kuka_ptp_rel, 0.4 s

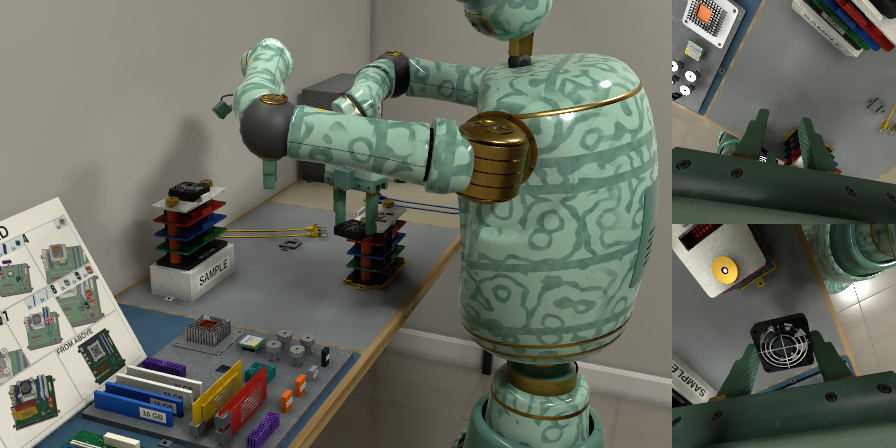R joints 103 10 -93 112 125 -103 60, 358 22 163, -1 1 -100, -96 29 1, 59. L joints 106 19 -84 87 138 -121 -48, 510 64 243, 0 0 -100, 37 -93 0, 36. Torso joints 291. Base. Camera -159 1404 698, 35 -87 -34, -93 -38 1

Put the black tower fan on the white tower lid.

R: PTP_REL {A1 -0.54, A2 16.70, A3 2.69, A4 11.14, A5 2.47, A6 -4.62, A7 -12.41}
R: GRIP(47.5)
L: PTP_REL {A1 -0.30, A2 -0.01, A3 0.00, A4 -0.04, A5 -0.28, A6 0.12, A7 -0.13}
SET_torso({t1 1.6})
